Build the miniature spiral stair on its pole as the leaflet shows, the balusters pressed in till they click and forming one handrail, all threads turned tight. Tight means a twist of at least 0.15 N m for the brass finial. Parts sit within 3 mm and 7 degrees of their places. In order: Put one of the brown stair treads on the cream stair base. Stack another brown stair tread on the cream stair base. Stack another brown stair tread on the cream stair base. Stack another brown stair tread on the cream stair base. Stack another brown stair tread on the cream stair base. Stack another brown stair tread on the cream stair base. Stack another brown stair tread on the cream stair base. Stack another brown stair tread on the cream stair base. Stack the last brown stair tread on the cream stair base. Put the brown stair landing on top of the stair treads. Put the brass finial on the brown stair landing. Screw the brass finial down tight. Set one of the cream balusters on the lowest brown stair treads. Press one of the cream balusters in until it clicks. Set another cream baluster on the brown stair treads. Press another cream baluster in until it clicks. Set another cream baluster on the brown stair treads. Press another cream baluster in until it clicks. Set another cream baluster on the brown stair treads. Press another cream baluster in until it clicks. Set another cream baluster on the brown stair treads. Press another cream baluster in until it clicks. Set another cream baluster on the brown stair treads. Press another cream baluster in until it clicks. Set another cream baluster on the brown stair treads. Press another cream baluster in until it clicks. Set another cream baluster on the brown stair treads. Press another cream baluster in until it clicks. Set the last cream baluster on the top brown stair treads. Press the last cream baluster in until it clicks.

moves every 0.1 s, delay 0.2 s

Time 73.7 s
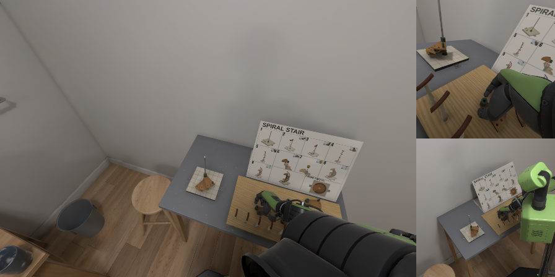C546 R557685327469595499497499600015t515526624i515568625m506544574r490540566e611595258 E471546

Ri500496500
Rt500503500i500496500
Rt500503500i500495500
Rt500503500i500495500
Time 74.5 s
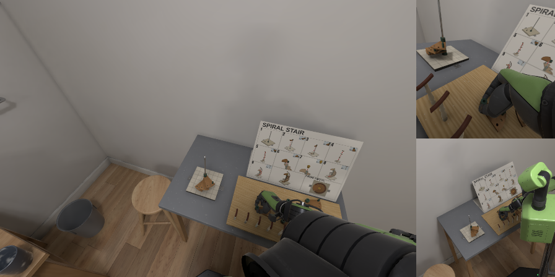C546 R557685327469595499497499600005t515532625i516560626m506544574r490540566e611595258 E471546

Rt501510497i501490497
Rt501511497i501490497m500500497r500500497
Rm500500497r500500497
Rm500500497
Rm500500497r500500497
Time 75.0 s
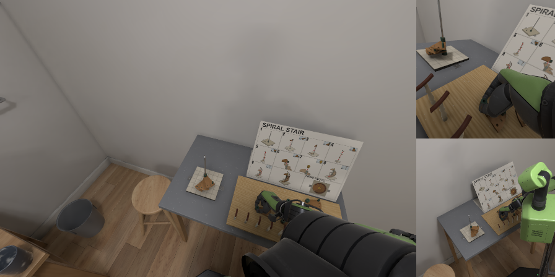C546 R557686327469595499497499600003t515533624i516558626m507544571r490540563e611595258 E471546

R500498500
R500492500m500500497r500501497e500493500
R500485500e499485499
R500478500e501478501
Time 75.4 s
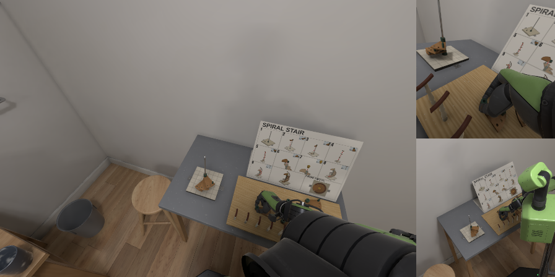C546 R557685327469595499497500600003t515533624i516558626m507544567r490541559e611595259 E471546

R500473499m500500497r500501498e504472506
R500473500e503472504
R500476500e501476501
R500476500e500477501
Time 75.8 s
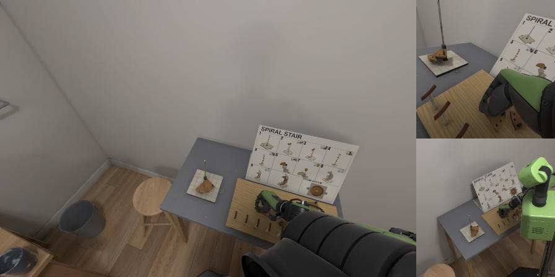C546 R557684327469595499496500600003t515533624i516558626m507544565r490542557e612592260 E471546

R500476499501500500500e500477500
R500477499e500477500
R500479499e499479498
R500482500e496484495
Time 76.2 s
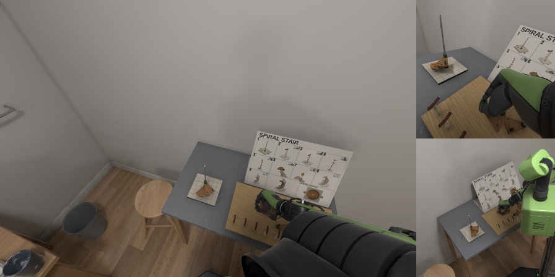C546 R557684327469595499496500600003t515533624i516558626m507544563r490542556e612592260 E471546

R500489500e497491496
hold
hold
hold
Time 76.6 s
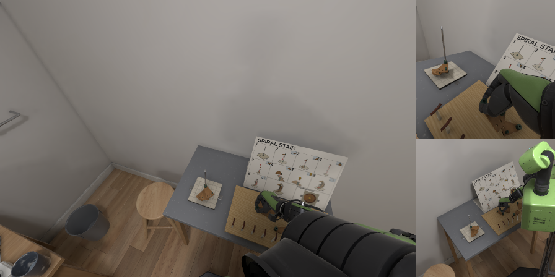C546 R557686327469595500496499600003t515533624i516558626m507544563r490542556e611595258 E471546

hold
hold
B500500505
B500500519
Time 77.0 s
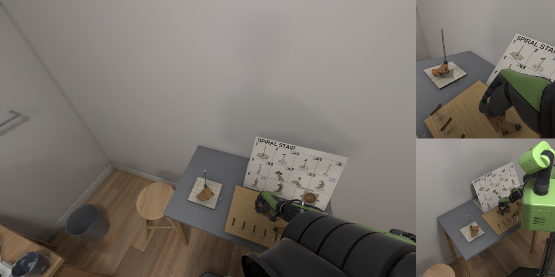C546 R557685327469595499496499600003t515533624i516558626m507544563r490542556e611595258 E471546

B500500536
B500500544
R498500501 B500500540
B500500524
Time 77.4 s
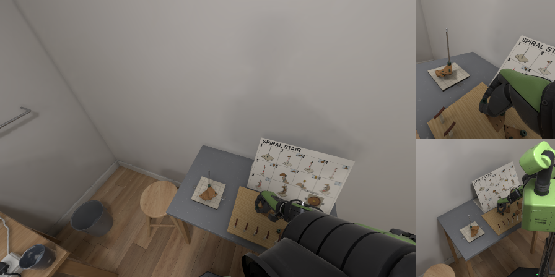C546 R557685327469595500496499600003t515533624i516558626m507544563r490542556e610595260 E471546

hold
R502500498
hold
hold
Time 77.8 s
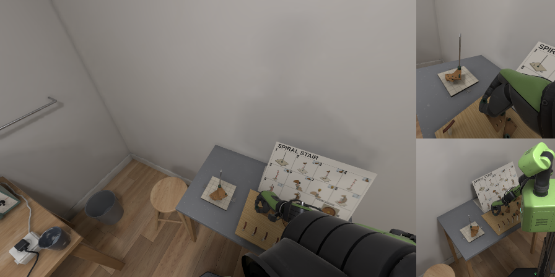C546 R557685327469595500496499600003t515533624i516558626m507544563r490542556e611595258 E471546

hold
hold
hold
R499499501
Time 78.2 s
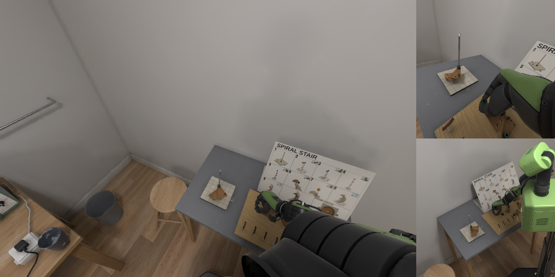C546 R557686326469595499496499600003t515533624i516558626m507544563r490542556e611595258 E471546

R493495507501502499500
R486489516503504499500
R477480526504506498500
R472473532505508497500
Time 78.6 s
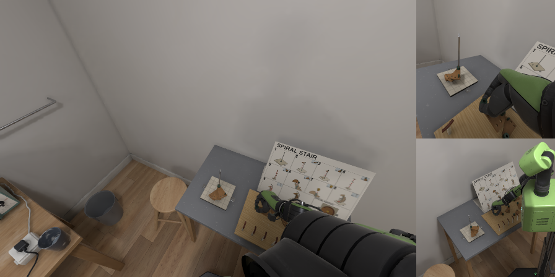C546 R555684329470595501498498600003t515533624i516558626m507544563r490542556e610597259 E471546

R470469534506510497500
R470467534505511497500
R470467532504511498500
R470468530503511499500
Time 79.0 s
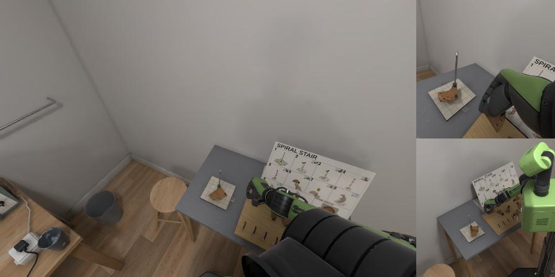C546 R544673342474596512510491599003t515533624i516558626m507544563r490542556e603607263 E471546

R468470527500511500500
R467472523498510501500
R466476518497508503500
R468480514496505503500
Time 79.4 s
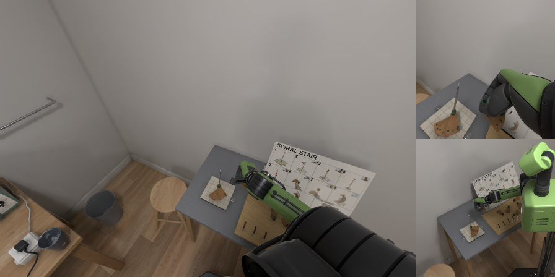C546 R531660354477596518526488596003t515533624i516558626m507544563r490542556e584623269 E471546

R474486509496503503500
R481491505497501502500
R490496502
hold
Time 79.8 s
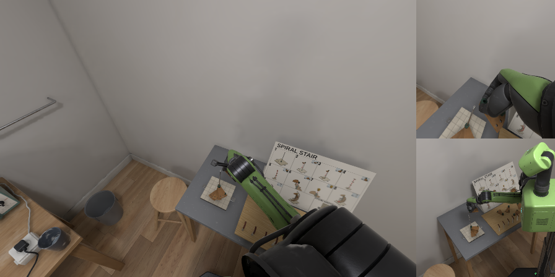C546 R518652359474596514533495594003t515533624i516558626m507544563r490542556e569630275 E471546

hold
hold
R499504500499500501500
R498507501
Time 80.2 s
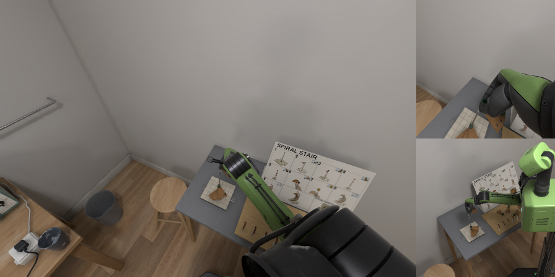C546 R517652359474596513533496594003t515533624i516558626m507544563r490542556e567630275 E471546

R499506501
hold
hold
hold
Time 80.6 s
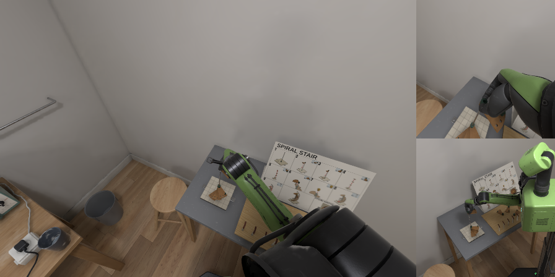C546 R516654360473596513533497594003t515533624i516558626m507544563r490542556e567631275 E471546

R499502500
R499507500e499508500
R500513500e500515501
R500515500e500517501
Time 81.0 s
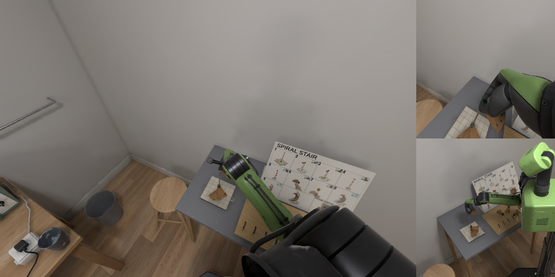C546 R516654360473596513533497594003t515533624i516558626m507544563r490542556e567631275 E471546

R500509500e500511501
hold
hold
hold
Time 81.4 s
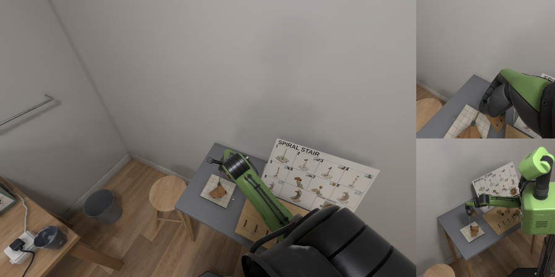C546 R516654360473596513533497594003t515533624i516558626m507544563r490542556e567631275 E471546

hold
R500501500
R500504500e500504500
R500511499e499511500
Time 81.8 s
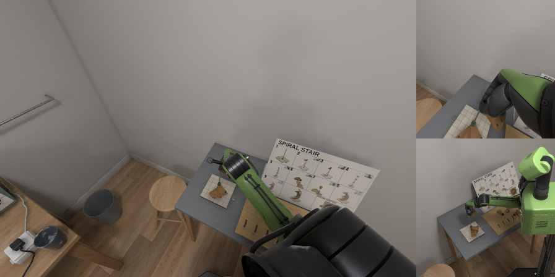C546 R516654360473596513533497594003t515534624i516559626m507544563r490542556e567630275 E471546

R500518499e499518500
R500524500e499522499
R499527500e499523499
R499525500e499523499
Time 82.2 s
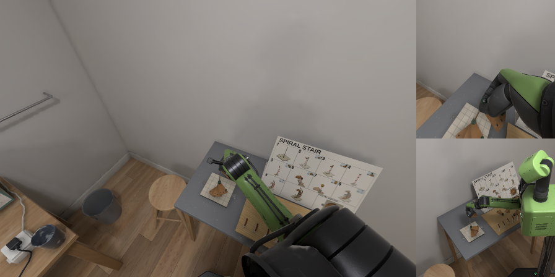C546 R516655360473596513533497594003t515534624i516559626m507544563r490542556e567631274 E471546

R500523499e500522500
R500522500e500522500
R500522500e500522500
R499522500e499522500
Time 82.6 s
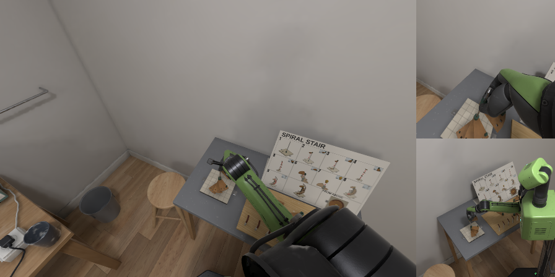C546 R516655360473596512533497594003t515534624i516559626m507544563r490542556e567631274 E471546

R499521499e499522500
R500521500e500522500
R500521500e500522501
R500517500e499522502
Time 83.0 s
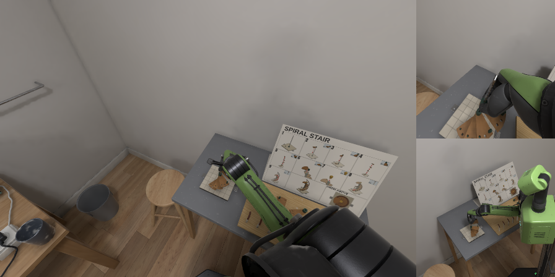C546 R516655360473596512533497594003t515534624i516559626m507544563r490542556e567629274 E471546

R499510499e499516502
hold
R500501500
hold
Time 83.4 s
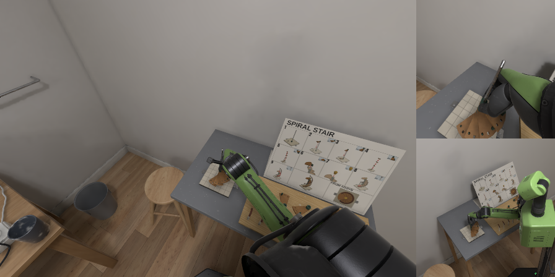C546 R516653359473596513533497594003t515534624i516559626m507544563r490542556e567631275 E471546

hold
R500500500
R500501500
R500504500e500505500
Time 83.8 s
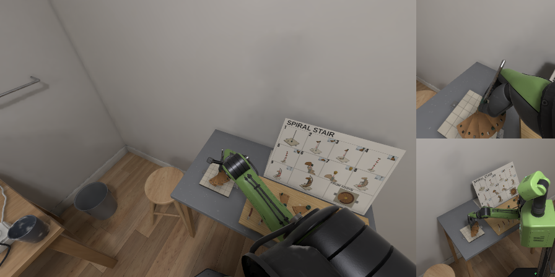C546 R516654360473596513533497594003t515534624i516559626m507544563r490542556e567631275 E471546

R500508500e500509500
R500508500e499509501
hold
hold
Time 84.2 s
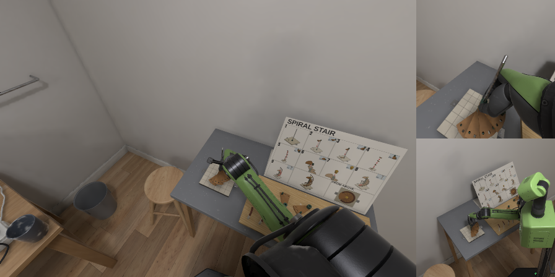C546 R516654360473596513533497594003t515534624i516559626m507544563r490542556e567631275 E471546

hold
hold
Rt501505499i501494498
Rt500501500i500499500
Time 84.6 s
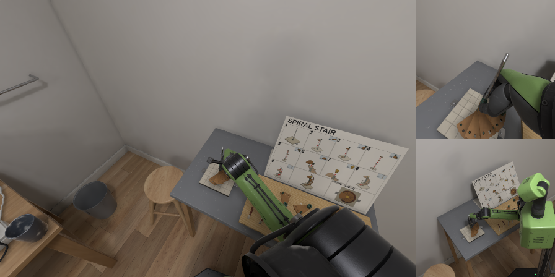C546 R516654360473596513533497594003t515534624i516559626m507544563r490542556e567631275 E471546

Rt500499500i500501500
Rt500498500i500503500
Rt500496500i500504500
Rt500493500i499508500m500500502r500499502
Rt500492500i499508500m500500504r500499505
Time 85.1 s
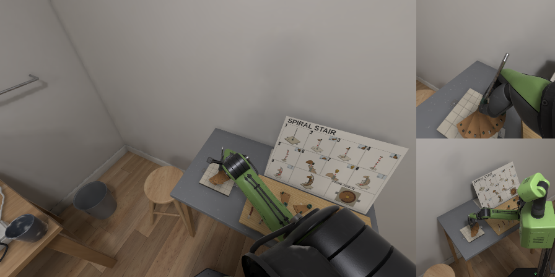C546 R516654360473596513533497594007t515531624i516562626m507544563r490542556e567631275 E471546

Rt500495500r500499505
Rm500499507r500499506
Rr500499505
Rm499500505
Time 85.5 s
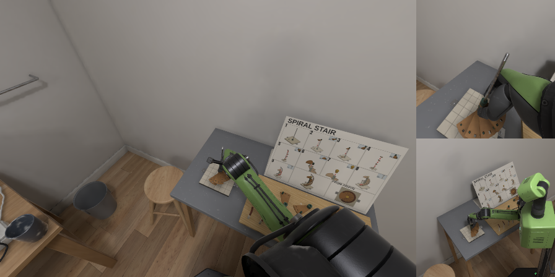C546 R516654360473596513533497594017t515524624i515570626m507544568r490541562e567631275 E471546

Rr500500502
Rm500500502r500500501
Rm500500502r500500501
hold
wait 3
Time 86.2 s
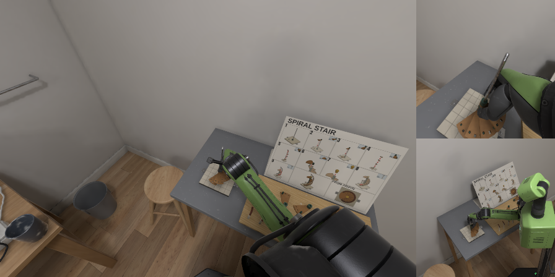C546 R516654360473596513533497594018t515524624i515570626m506543574r490540566e567631275 E471546

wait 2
R506492497501501499500
R511484494502502498500
R514481492502502498500
R513483492502502498500
R508490495
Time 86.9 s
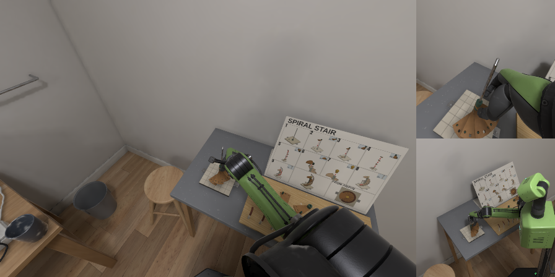C546 R520649358476596515535494593018t515524624i515570626m506543574r490540566e572628275 E471546

hold
R500500500
hold
R500499500500500500500
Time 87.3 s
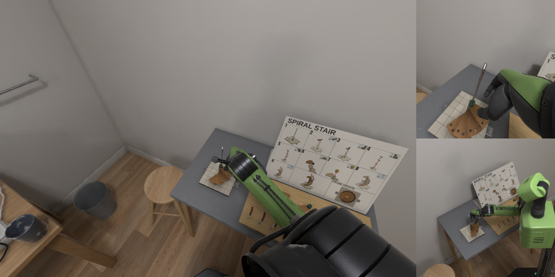C546 R522646357477596517536492593018t515524624i515570626m506543574r490540566e575627275 E471546

R500496500e500496500
R500489500e500489500
R500481500e500482500
R500475500e500478502
R501473500e500477502
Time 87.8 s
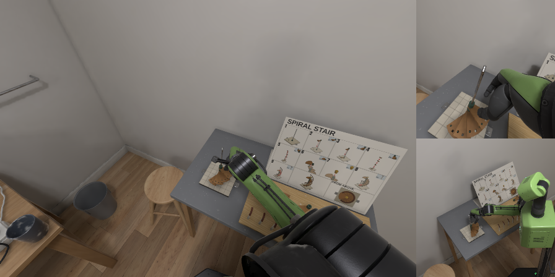C546 R522646357477596517536492593018t515524624i515570626m506543574r490540566e574626275 E471546

R501474500e500477502
R500476500e500477501
R500476500e500478501
R500477500e500478500
